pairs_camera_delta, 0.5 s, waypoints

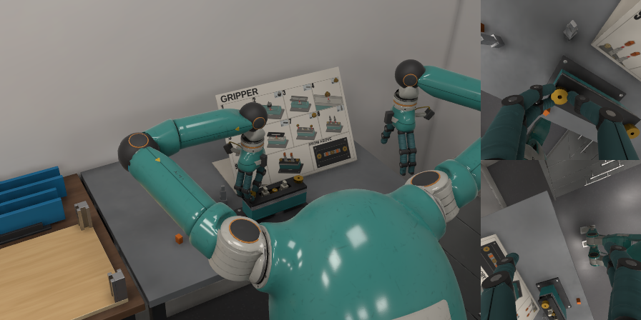R 414 -17 1546, 0 82 57, 20 56 -81, 126, tips 0 -75 146, 12 74 147, -12 74 147. L 30 86 1552, -1 82 57, 57 -47 68, 16, tips 0 17 145, 12 -16 146, -12 -15 146. Base. Camera 1060, 0 -82 -57

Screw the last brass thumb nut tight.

R: position x=+0 y=+0 z=+0 index index_x=+0 index_y=+0 index_z=+0 | L: position x=+0 y=+1 z=-1 rotation rx=-0.5 ry=+55.4 rz=+38.9 grip=-15 thumb thumb_x=+0 thumb_y=-15 thumb_z=-6 index index_x=+0 index_y=+12 index_z=-5 middle middle_x=+0 middle_y=+12 middle_z=-4 | base forward=+0 left=+0 turn_left=+0.0
